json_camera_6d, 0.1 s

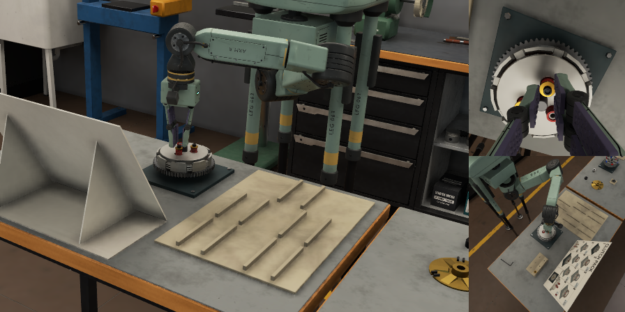R -135 -43 1531, -5 92 38, -98 -12 15, 16. Base. Camera 655, 5 -92 -38
{"arm": {"position": [-0.135, -0.043, 1.531], "rotation": [-0.185, 0.367, -0.911, -0.981, -0.121, 0.150], "gripper": 0.016}, "base": [0.000, 0.000, 0.000]}

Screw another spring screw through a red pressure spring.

{"arm": {"position": [-0.134, -0.043, 1.532], "rotation": [0.346, 0.377, -0.859, -0.937, 0.085, -0.340], "gripper": 0.016}, "base": [0.000, 0.000, 0.000]}
